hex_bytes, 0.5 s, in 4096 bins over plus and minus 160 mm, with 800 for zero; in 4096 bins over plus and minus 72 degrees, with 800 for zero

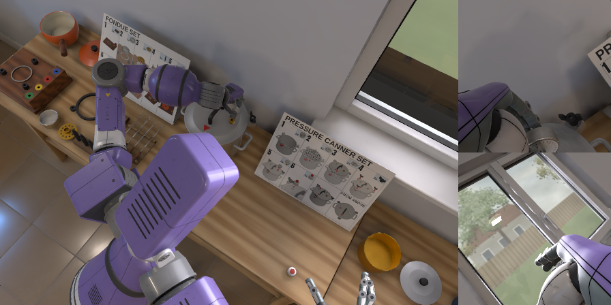R 275 823 100, -5 7 100, 96 -27 6, 96, tips 15 -12 123, 21 106 124, 4 106 125, -13 107 122. L 65 1065 698, 3 100 2, -57 3 -82, 13, tips 15 -34 124, 23 -61 125, 6 -62 125, -10 -43 56. Base. Camera 1335, 4 90 44, 100 -5 0

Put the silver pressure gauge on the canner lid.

8008008008008008000008008008008008008008008008008008008008018108BD800800800FF7800800800800800800800800800800800800800800800
